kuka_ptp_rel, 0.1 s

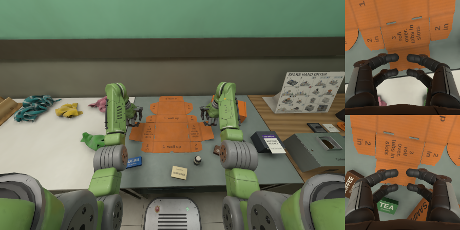R joints 7 5 81 17 142 133 115, 568 -215 89, 0 18 -98, 98 20 4, 14, tips 18 -15 130, 18 15 130, -18 17 132, -18 -17 132. L joints 9 6 65 41 130 150 104, 564 226 89, 1 -18 -98, -98 17 -4, 14, tips 18 15 130, 18 -15 131, -18 -16 131, -18 17 132. Torso joints 674. Base. Head 0 50. Camera 111 0 697, 64 0 -76, 0 -100 0

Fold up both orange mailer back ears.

R: PTP_REL {A1 -0.33, A2 2.61, A3 -2.22, A4 -1.27, A5 1.30, A6 -1.73, A7 -7.10}
R: GRIP(14.1)
L: PTP_REL {A1 -0.36, A2 1.72, A3 -1.29, A4 -1.09, A5 1.93, A6 -2.70, A7 -6.70}
L: GRIP(13.8)
